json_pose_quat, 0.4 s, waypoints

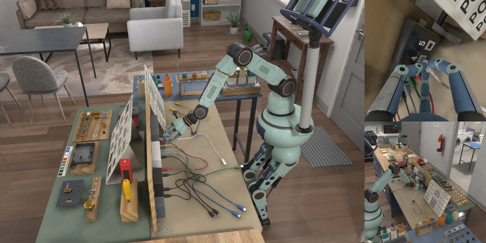R 669 140 941, 79 -1 -61, -61 1 -79, 6, tips 0 -4 145, 13 7 146, -13 7 146. Base. Camera 707 1479 1965, -8 -82 -57, -99 11 -2
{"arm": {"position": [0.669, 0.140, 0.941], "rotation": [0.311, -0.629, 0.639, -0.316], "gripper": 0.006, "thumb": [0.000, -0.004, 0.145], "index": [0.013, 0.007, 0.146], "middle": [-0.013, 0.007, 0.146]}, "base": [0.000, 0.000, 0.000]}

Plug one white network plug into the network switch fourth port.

{"arm": {"position": [0.677, 0.139, 0.940], "rotation": [0.311, -0.629, 0.638, -0.316], "gripper": 0.001, "thumb": [0.000, 0.006, 0.139], "index": [-0.004, -0.003, 0.136], "middle": [0.005, -0.002, 0.136]}}
